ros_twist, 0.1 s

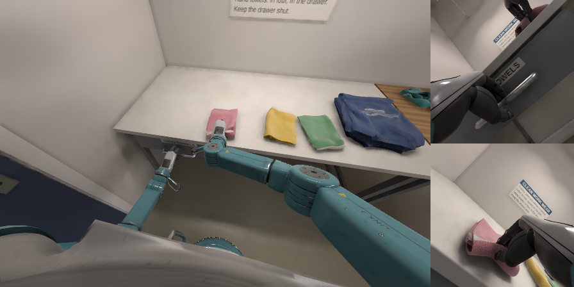R 603 90 860, 59 0 -81, 81 0 59, 2, tips 9 32 124, 21 46 124, 3 51 128. L 521 303 713, 76 2 -65, -65 -2 -76, 27, tips 15 -27 125, 21 -69 125, 4 -68 125. Base. Head 12 52. Camera 138 16 1366, 60 13 -79, 21 -98 0

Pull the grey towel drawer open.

right_twist: {linear: {x: 0.000, y: 0.000, z: 0.000}, angular: {x: 0.00, y: 0.00, z: 0.00}}
right_gripper: {position: 0.000}
right_thumb: {thumb_x: 0.000, thumb_y: 0.000, thumb_z: 0.000}
right_index: {index_x: 0.000, index_y: 0.000, index_z: 0.000}
right_middle: {middle_x: 0.000, middle_y: 0.000, middle_z: 0.000}
left_twist: {linear: {x: 0.000, y: 0.000, z: 0.000}, angular: {x: 0.00, y: 0.00, z: 0.00}}
left_gripper: {position: 0.018}
left_thumb: {thumb_x: 0.000, thumb_y: -0.016, thumb_z: 0.000}
left_index: {index_x: 0.000, index_y: 0.010, index_z: 0.000}
left_middle: {middle_x: 0.000, middle_y: 0.013, middle_z: 0.000}
cmd_vel: {linear: {x: 0.000, y: 0.000}, angular: {z: 0.00}}
head: {pan: 0.00, tilt: 0.00}
